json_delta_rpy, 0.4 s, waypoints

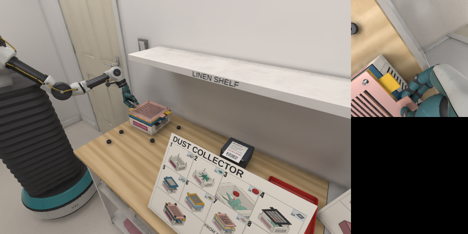R 544 -494 107, 39 -80 -46, -20 41 -89, 9, tips 15 39 122, 23 63 125, 5 63 126, -10 43 56, -22 42 51. Base. Camera 80 -1375 647, 56 62 -55, 74 -67 -1

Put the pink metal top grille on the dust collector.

{"arm": {"position": {"x": -34.4, "y": 35.1, "z": 2.0}, "rotation": {"roll": 3.1, "pitch": -4.8, "yaw": -8.3}, "grip": 0.15, "thumb": {"thumb_x": 0.0, "thumb_y": -6.0, "thumb_z": 2.0}, "index": {"index_x": 0.7, "index_y": -0.5, "index_z": 0.9}, "middle": {"middle_x": 0.0, "middle_y": -0.4, "middle_z": -0.9}, "ring": {"ring_x": 0.0, "ring_y": -3.0, "ring_z": 3.0}, "little": {"little_x": 0.0, "little_y": 0.0, "little_z": 3.0}}, "base": {"forward": 0.1, "left": 0.2, "turn_left": 0.0}}
